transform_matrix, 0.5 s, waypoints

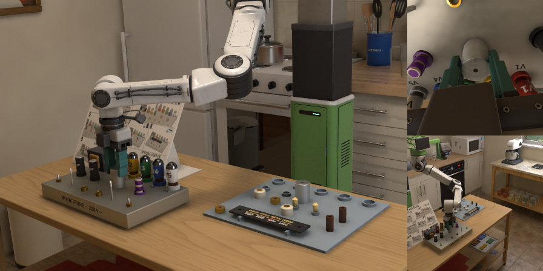R 801 -118 92, 0 0 -100, -2 -100 0, 38. Base. Camera 1754 1078 608, -71 -65 -27, -66 75 -5
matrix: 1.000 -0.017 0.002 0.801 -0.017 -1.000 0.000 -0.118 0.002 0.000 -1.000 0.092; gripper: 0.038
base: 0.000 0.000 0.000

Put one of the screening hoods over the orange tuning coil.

matrix: 1.000 -0.016 0.002 0.800 -0.016 -1.000 0.000 -0.117 0.002 0.000 -1.000 0.078; gripper: 0.028
